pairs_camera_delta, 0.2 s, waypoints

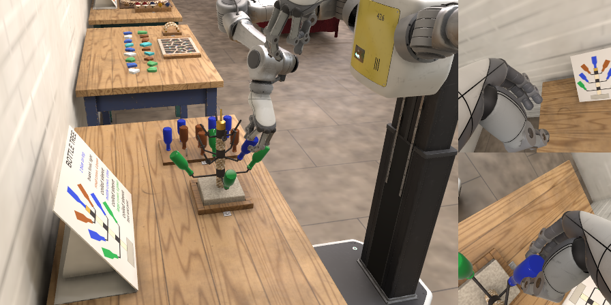R 64 -32 1277, -41 64 65, 37 76 -53, 25, tips 15 29 134, 26 71 136, 6 70 135, -11 46 60. L 109 -195 841, -12 80 59, 79 -29 54, 39, tips 14 -23 134, 26 -78 136, 7 -78 136, -11 -43 71. Base. Camera 1577, 1 -88 -48

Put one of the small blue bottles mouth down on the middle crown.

R: position x=-1 y=+1 z=+1 rotation rx=-0.1 ry=+0.0 rz=+0.1 grip=-15 thumb thumb_x=+0 thumb_y=+12 thumb_z=-3 index index_x=-1 index_y=-7 index_z=-2 middle middle_x=+0 middle_y=-6 middle_z=-2 ring ring_x=+0 ring_y=-1 ring_z=+1 | L: position x=+0 y=+0 z=+0 grip=+1 thumb thumb_x=+0 thumb_y=+1 thumb_z=+0 ring ring_x=+0 ring_y=-1 ring_z=+0 | base forward=+0 left=-1 turn_left=+0.0
